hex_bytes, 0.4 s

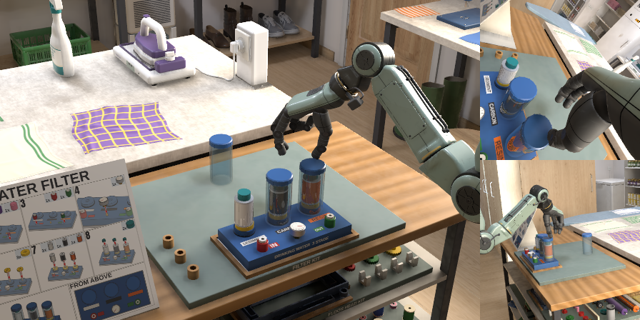R 140 736 1346, -5 100 2, -95 -5 32, 54, tips 17 24 147, 31 97 150, 8 97 150, -13 48 79. Base. Camera 927, 0 49 87, 100 0 0

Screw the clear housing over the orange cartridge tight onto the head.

9427FC7FF8008008006CA8217B5808800800800800800800800800800800800800
